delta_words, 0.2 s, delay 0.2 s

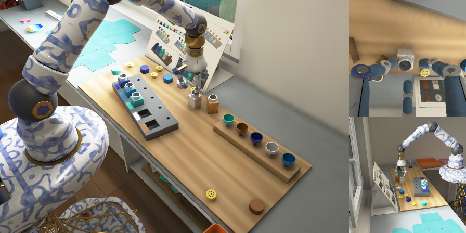R 57 690 882, 0 100 0, -23 0 97, 47, tips 0 -32 147, 27 16 146, -28 16 146. Base. Camera 798, -2 69 72, 100 2 0

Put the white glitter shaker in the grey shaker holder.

R right 4 down 22 near 5 tipaway 0 open 1t500500500i500500500m500499500 B500500500
